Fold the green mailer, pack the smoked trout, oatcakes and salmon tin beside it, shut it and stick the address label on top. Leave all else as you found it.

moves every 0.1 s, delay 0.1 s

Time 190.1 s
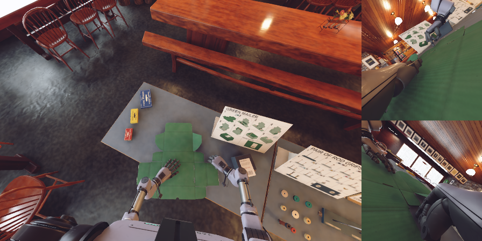C568 R558738263466588533439452563000t521544580i520545623m505543574r489540566l473538559e576648181 L485751243527593524434536434029t555396574i530357597m505347601r480356597l456377585e443645178 E508568

R500501485i500500501 L497501502500506500500
R498500481 L494500505500509500500
R497500476 L493500507499511500500
R495501473i500501500 L492500508499513500500
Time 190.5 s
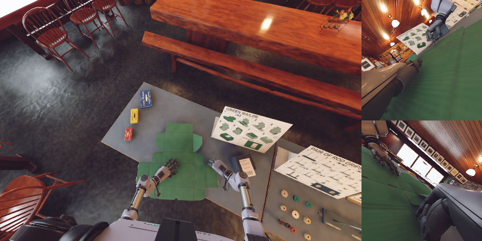C568 R557738256466588533438452563000t521544580i520547624m505543574r489540566l473538559e577647176 L484751244529593522429536440029t555396574i530357597m505347601r480356597l456377585e441646180 E508568

R494501473 L492500509500514500500
R492500473i500503501 L493500509500514500500
R491500473 L493500509500514500500
R490501475 L494500510500513500500
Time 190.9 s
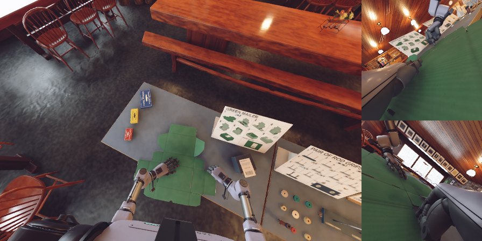C568 R555738244466588533439453563000t521544580i520546624m505543574r489540566l473538559e576644167 L481751248533593516418536455029t555396574i530357597m505347601r480356597l456377585e438648187 E508568

R490501479 L495500509500511500500
R492500485 L497500507499508500500
R494500489 L498500504499506500500
R497500494 L499500502500503500500
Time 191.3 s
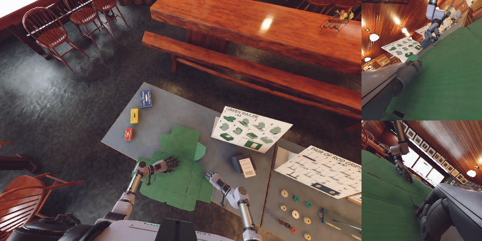C568 R551739235466588533438453563000t521544580i520547625m505543574r489540566l473538559e574642161 L479751251535593510412536470029t555396574i530357597m505347601r480356597l456377585e437650195 E508568

hold
hold
hold
L501492500
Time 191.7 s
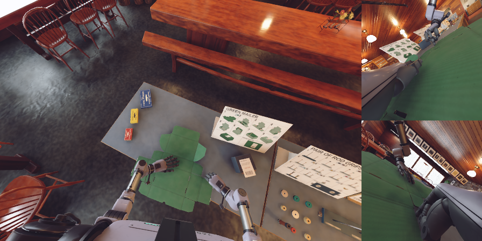C568 R550738234466588533438452563000t521544580i520547625m505543574r489540566l473538559e574642160 L478751252535593509411536472029t555396574i530357597m505347601r480356597l456377585e436650196 E508568

L499486497500501500500
L488489481500506498500
L477496464501510497500
L472498457501512496500
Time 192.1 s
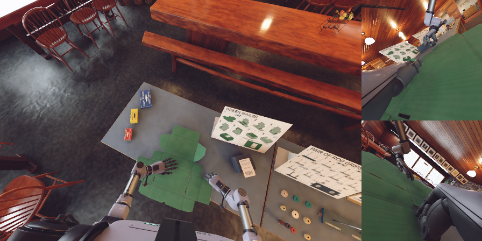C568 R550738234466588533438452563000t521544580i520547625m505543574r489540566l473538559e574642160 L475747246537593507410538478029t555396574i530357597m505347601r480356597l456377585e434649191 E508568

L473499455500513497500
L472499456500514498500
L472499456499514500500
L471498456498514502500
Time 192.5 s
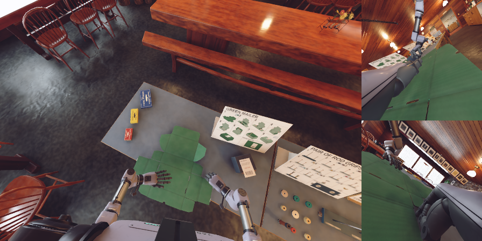C568 R550738234466588533438452563000t521544580i520547625m505543574r489540566l473538559e574642160 L463746227541591500409541496029t555396574i530357597m505347601r480356597l456377585e424646186 E508568

L472498456498513503500
L473498457497512504500
L473498458496511506500
L473498458495511508500
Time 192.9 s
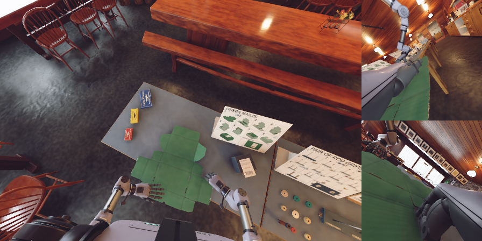C569 R550738234466588533439452563000t521544580i520547625m505543574r489540566l473538559e574642160 L451745207535593490408536512029t555396574i530357597m505347601r480356597l456377585e418641179 E508568

L473498457494510509500
Ri500502501 L474498460493509509500
L477499465494507508500
L484504476496505506500
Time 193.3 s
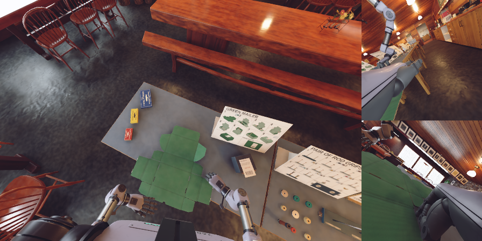C568 R550738234466588533438452563000t521544580i520548625m505543574r489540566l473538559e574642160 L438745189520595477406526523029t555396574i530357597m505347601r480356597l456377585e415636172 E508568

L492511487497503504500
L498516498
L501517504
Ri500499500 L501511510
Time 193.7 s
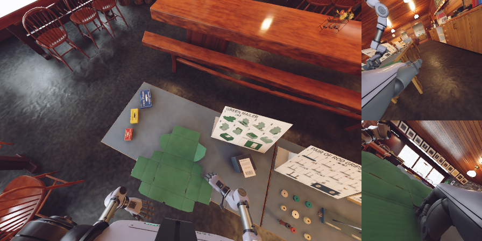C568 R550738234466588533438452563000t521544580i521549625m505543574r489540566l473538559e574642160 L435750184515595473406522526029t555396574i530357597m505347601r480356597l456377585e416637173 E508568

L501504515500501501500
Ri500498499 L499500517500503501500
L497500517500504500500
L495500517500504500500l500499499
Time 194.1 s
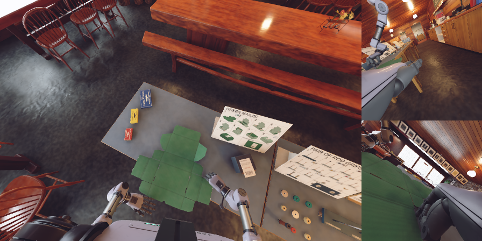C568 R550738234466588533439452563000t521544580i520546624m505543574r489540566l473538559e574642160 L435751190514595473407521529029t555396574i530357597m505347601r480356597l456378585e418640178 E508568

L495500517500504500500
L495500517500504500500l500500499
Ri500502501 L496500517500504500500l500500499
Ri500503501 L496500518500505500500l500501500
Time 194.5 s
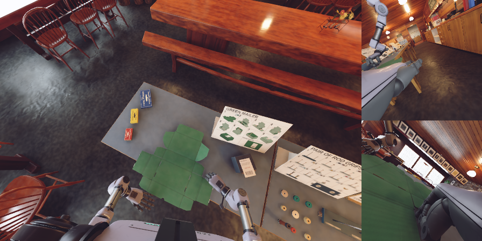C569 R550738234466588533439452563000t521544580i520545624m505543574r489540566l473538559e574642160 L432752197512595472409522535029t555396574i530357597m505347601r480356597l456377585e418643183 E508568

L496500517499505500500l500500501
L497500517500504500500l500501501
Ri500503501 L497500516500503500500
L498500510500502501500l500501500
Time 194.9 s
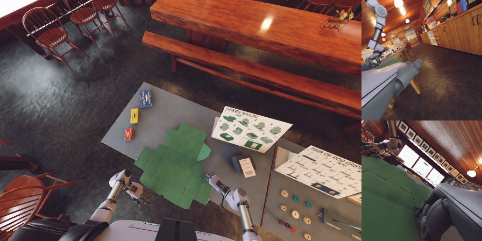C568 R550738234466588533438452563000t521544580i520546624m505543574r489540566l473538559e574642160 L431751205510595472411522541029t555396574i530357597m505347601r480356597l456378586e419645189 E508568

Ri500504501 L499500504l500499499
hold
Ll499498497
R500499501i500504501 L500500500
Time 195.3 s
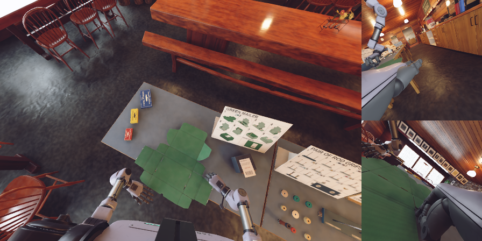C568 R550738234466588533438452563000t521544580i520547624m505543574r489540566l473538559e574642160 L430752206509595471412521542029t555396574i530357597m505347601r480356597l456379587e419646191 E508568

R500491501 L501500502l500498498
R504483503i500503501 L502500503
R521484511499500503500i500502501 L503500504l500498498
R538491521499500505500 L503500504l500499499
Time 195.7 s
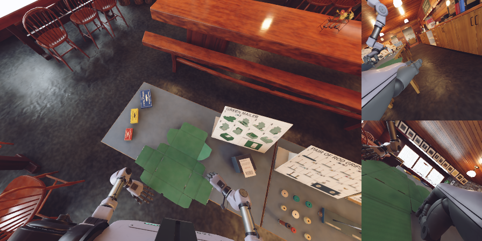C569 R552734235465588533439452563000t521544580i520547624m505543574r489540566l473538559e575640158 L431751207509595471412521542029t555396574i530357597m505347601r480356597l456378586e419646191 E508568

R543501528501501501500i500499500 Ll500499498
R537508528503501496500i500499500 L500500500
R520507517 L495499494l500499499
R507503506 L493495489
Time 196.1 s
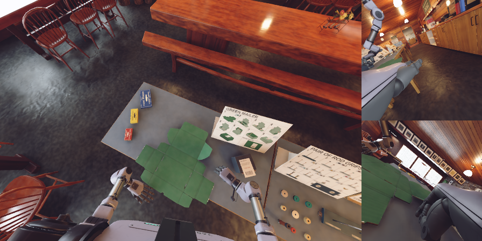C568 R568735246465587535439451563000t521544580i520547624m505543574r489540566l473538559e586641168 L431751208509595471412521542029t555396574i530357597m505347601r480356597l456379586e420646191 E508568

L494483489
L497472493500499499500l500498498
L504479498502493498500
L509491500503486498500
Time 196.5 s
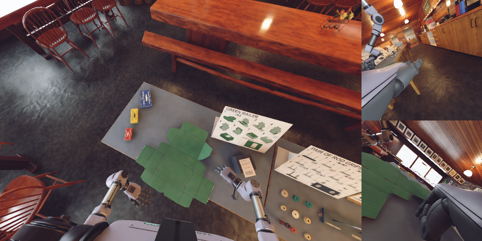C568 R569735246466587535439451563000t521544580i520547625m505543574r489540566l473538559e587642170 L430743204510595472411521540029t555396574i530357597m505347601r480356597l455377584e415642184 E508568

R500500500500500499500 L511497500504482497500
L511497500504482497500
L511497500504482497500
L512498500505482497500
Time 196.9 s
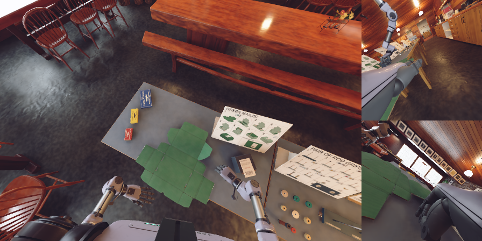C569 R569735246466588534439452563000t521544580i520547625m505543574r489540566l473538559e586641169 L435742205520596481404523517029t555396574i530357597m505347601r480356597l455377584e410636177 E508568

L512498500505481497500
L511497500505482497500
L511497500505482497500
L512498500504482497500
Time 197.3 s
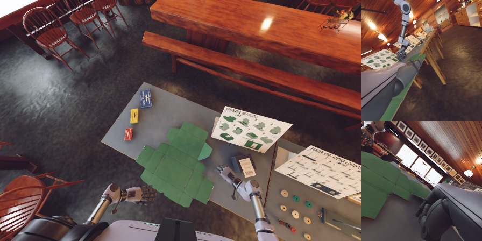C568 R569735246466588535439452563000t521544580i520547625m505543574r489540566l473538559e586642169 L440741205527596494404527492029t555396574i530357597m505347601r480356597l455377584e407631171 E508568

L512498500504482497500
L512498499505483498500
L512497499505482498500
L511498499504483497500
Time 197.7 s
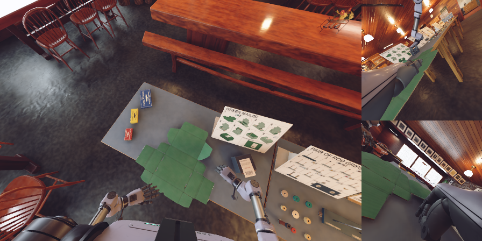C568 R569735246466588535439452563000t521544580i520547625m505543574r489540566l473538559e586641169 L446740206530595508410531468029t555396574i530357597m505347601r480356597l455377584e408628165 E508568

L506499500503490498500
hold
hold
hold
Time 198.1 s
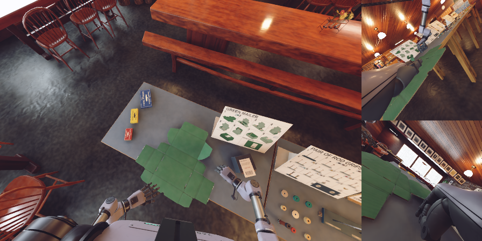C568 R569735246466588535439452563000t521544580i520547625m505543574r489540566l473538559e586641169 L448739206531594515416534458029t555396574i530357597m505347601r480356597l455377584e409627163 E508568

Rt503509506i501508502m500496494r500498493l500498495
Rt508513508m500498492
Rt508513508i501508502m500498492r500498494
Rt506513505i502518503m500499494
Rt503515501i502517502m500499497 L501500500
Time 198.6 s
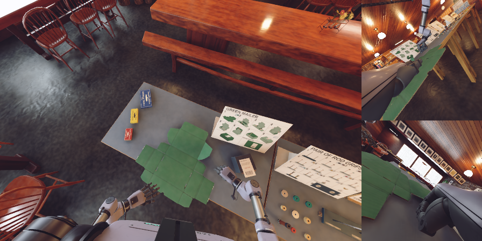C568 R569735246466588535439452563000t527554588i521557627m505541567r489538560l473536555e586641169 L448739206531594515416534458029t555396574i530357597m505347601r480356597l455377584e409627163 E508568

Rt502516498i501514501
Rt501516495i501513500
Rt501517492i501513499
Ri501512498
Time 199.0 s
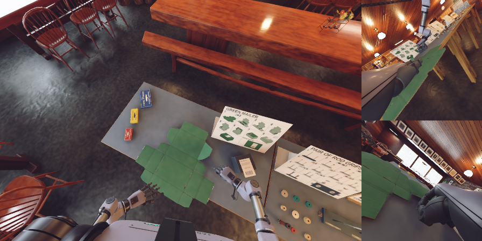C568 R569735246466588535439452563000t530569590i524582629m505540564r489538559l473536554e586641169 L448739206531594515416534458029t555396574i530357597m505347601r480356597l455377584e409627163 E508568

Rt500511494i501511498
Rt500507496i501512497
Rt500505498i501512496
Rt500504499i501507497
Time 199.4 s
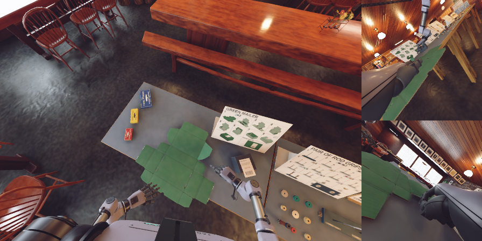C568 R569735246466588535439452563000t531579589i526603625m505540564r489538559l473536554e586641169 L448739206531594515416534458029t555396574i530357597m505347601r480356597l455377584e409627163 E508568

Ri501508496
hold
Ri501507497
Ri501507496
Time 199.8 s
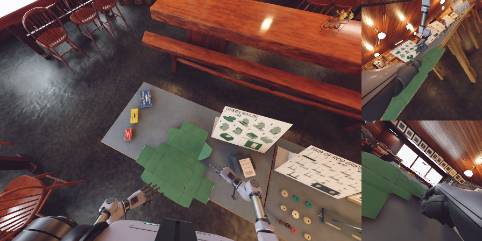C568 R569735246466588535439452563000t531582589i527612622m505540564r489538559l473536554e586641169 L448739206531594515416534458029t555396574i530357597m505347601r480356597l455377584e409627163 E508568

Ri501507496
Ri501507496
Ri501507496
Ri501507496
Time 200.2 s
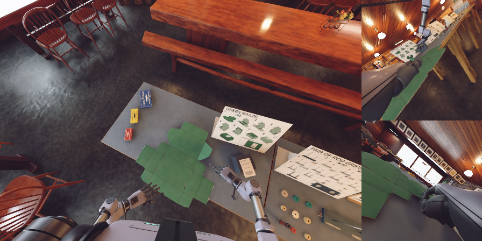C568 R569735246466588535439452563000t531583588i527616620m505540564r489538559l473536554e586641169 L448739206531594515416534458029t555396574i530357597m505347601r480356597l455377584e409627163 E508568

Ri501507496
Ri501507496
Ri501506495
Ri501506495
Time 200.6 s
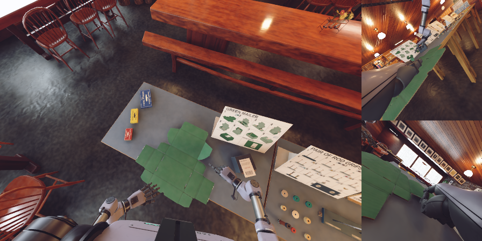C568 R569735246466588535439452563000t531583588i528625614m505540564r489538559l473536554e586641169 L448739206531594515416534458029t555396574i530357597m505347601r480356597l455377584e409627163 E508568

R501502501i501508493 L500502500
R506515505i501510491 L503511501
R509525509500499500500i501510491 L507519502500499500500
R506517508i501510490 L508521504
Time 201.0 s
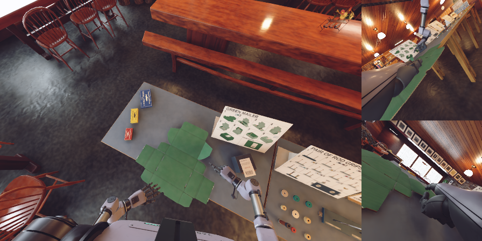C569 R570739248466588535439452563000t531583588i529635605m505540564r489538559l473536554e586643173 L449742206531594515416534458029t555396574i530357597m505347601r480356597l455377584e411629164 E508568

R502507502 L506520502
L503516500
L501515500
L500514501
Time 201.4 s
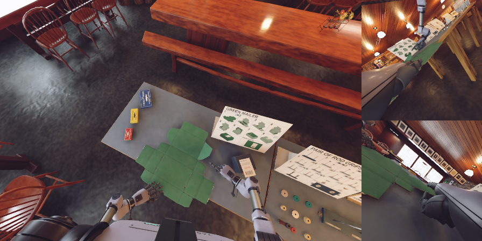C569 R571742249466588534438452562000t531583588i530643597m505540564r489538559l473536554e586645180 L451750207531594516416534458029t555396574i530357597m505347601r480356597l455377584e416635170 E508568

L500514500
L500515499m500501501
L500515500m500501502r500501502
L501510500r500501502
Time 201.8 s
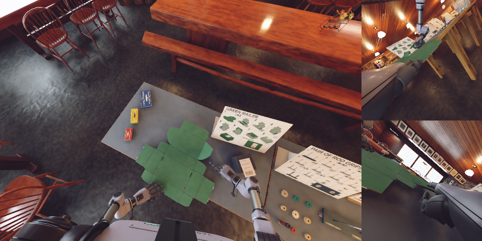C568 R571742249466588534438452562000t531583588i530643597m505540564r489538559l473536554e586645180 L451757207531594516416535458030t555396574i530357597m505346600r480354595l455377584e418640177 E508568

Lm500502502
Lr500502502
Lr500503503
L500502499m500502502r500502502
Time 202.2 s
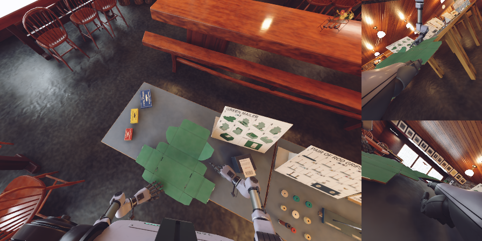C568 R571742249466588534438452562000t531583588i530643597m505540564r489538559l473536554e586645180 L451758207531594516416535458029t555396574i530357597m505347601r480354596l455377584e419642181 E508568

L499507499m500501502r500503503
L499512500
L500510501m500502503r500503504
R499500501 Lm500501501r500503504
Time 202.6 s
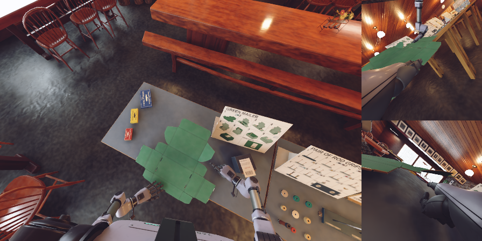C568 R571742249466588534438452562000t531583588i530643597m505540564r489538559l473536554e586645180 L451761207531594516416535458029t555396574i530357597m505347603r480355597l455377584e420644185 E508568

R494504505 Lm500499499
R489507511
R484506517
R480502520
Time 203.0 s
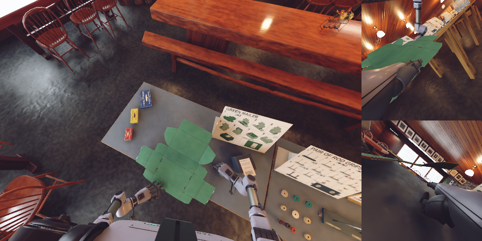C568 R568744252466587534438452562000t531583588i530643597m505540564r489538559l473536554e584646183 L451761207531594516416535458029t555396574i530357597m505347602r480356598l455377584e421645187 E508568

R479499520
R480497520 L500498500r500501501
R488498512 L500487499
R496499504 L501474498
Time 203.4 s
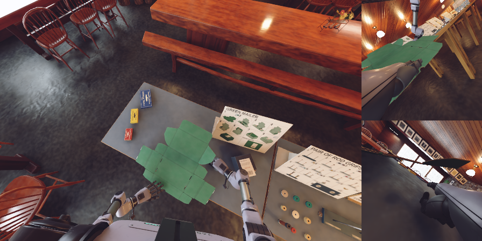C568 R559744261466588534438452562000t531583588i530643597m505540564r489538559l473536554e578649186 L451760207531594516416535458029t555396574i530357597m505347602r480357599l455377584e421644186 E508568

L503467499
L514468510r500500499
Ri500502496 L525474521499499499500r500499498
Ri501504493 L533483529499499498500
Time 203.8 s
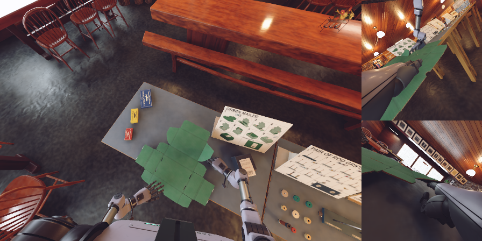C569 R559744261466588534438452562000t531583588i530643598m505540564r489538559l473536554e577649186 L455747209530594515416534458029t555396574i530357597m505347602r480357599l455377584e417635169 E508568

L536490534499500498500
L536496535499500498500r500499500
Ri500500501 L535499534499500499500
Ri499496507 L530501529499500499500
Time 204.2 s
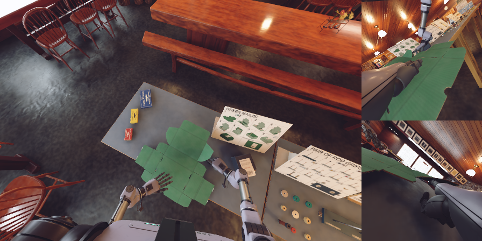C568 R559744261466588534438452562000t531583588i531646592m505540564r489538559l473536554e577649186 L470743224533593513417535456029t555396574i530357597m505347602r480355597l455377584e427637167 E508568

L523503522499500499500
Ri499495507 L512508512
Ri499495506 L505514505
Ri500499500 L502517501
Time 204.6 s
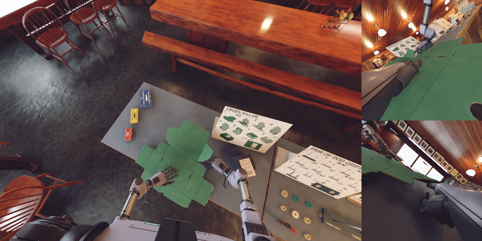C568 R559744261466588534438452562000t531583588i530641600m505540564r489538559l473536554e577649186 L479746232534593512417536456029t555396574i530357597m505347602r480355598l455377584e436642173 E508568

Ri501505494 L500518501
Ri501505494 L499519500
L499518499m500500499
Ri501505494 L499513499i500501501m500502502l500501500
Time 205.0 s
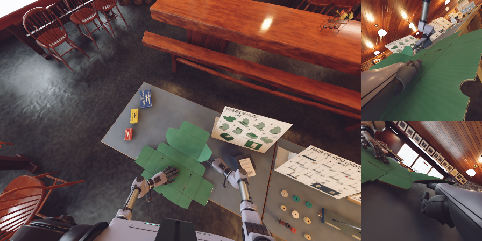C568 R559744261466588534438452562000t531583588i530640601m505540564r489538559l473536554e577649186 L479753232535593513418537456031t555396574i530357596m505344599r480353595l455377584e436646181 E508568

Ri501505494 Li500501502r500504504
Ri501505494 Li500503505m500503504
Ri501505494 L499506498m500504504r501505505
Li500503504m500504505l500502502
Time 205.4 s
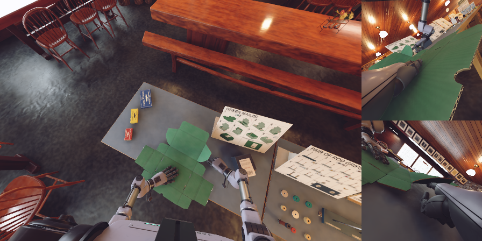C568 R559744261466588534438452562000t531583588i530641600m505540564r489538559l473536554e577649186 L479754233536592514418539457032t555396574i531355595m505343598r480352594l455376584e436647184 E508568

Ri501504494 Lr500504504l500501501
Ri501504494 Li500504504m500506507l500502502
R500499500500501500500 Lm500505506r501504505l500502501
R499501503497506498500i501505492 Lm500506507r501505506l501502501
